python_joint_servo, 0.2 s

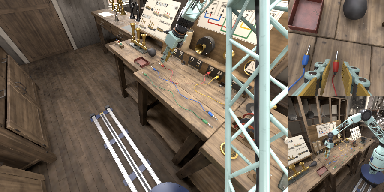R joints -20 44 82 20 40 -55, 925 404 79, 17 30 -94, 87 -49 0, 30. Torso joints 26. Camera 52 239 603, 61 25 -75, 37 -93 0
arm.servo_j([-0.348, 0.774, 1.428, 0.350, 0.702, -0.952])
arm.gripper.move(0.030)
torso.move(0.026)

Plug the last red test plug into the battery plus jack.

arm.servo_j([-0.346, 0.798, 1.436, 0.370, 0.676, -0.993])
